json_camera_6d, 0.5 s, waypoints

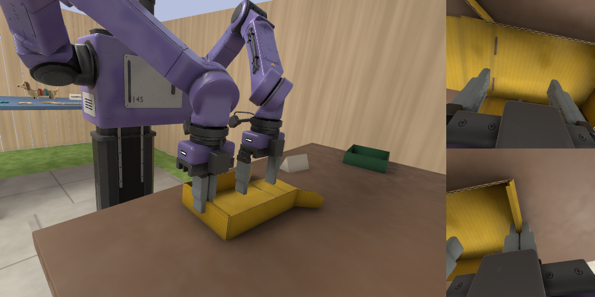R -39 105 419, -9 96 27, -76 11 -65, 6. L 80 80 518, -9 96 27, -76 11 -65, 94. Base. Camera 254, 10 -96 -27
{"right": {"position": [-0.039, 0.105, 0.419], "rotation": [0.648, 0.263, -0.715, -0.756, 0.107, -0.646], "gripper": 0.006}, "left": {"position": [0.080, 0.080, 0.518], "rotation": [0.648, 0.263, -0.715, -0.756, 0.105, -0.647], "gripper": 0.094}, "base": [0.000, 0.000, 0.000]}

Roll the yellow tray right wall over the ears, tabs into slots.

{"right": {"position": [-0.039, 0.108, 0.419], "rotation": [0.647, 0.270, -0.713, -0.756, 0.108, -0.645], "gripper": 0.007}, "left": {"position": [0.093, 0.052, 0.528], "rotation": [0.647, 0.268, -0.714, -0.756, 0.106, -0.646], "gripper": 0.094}, "base": [0.000, 0.000, 0.000]}
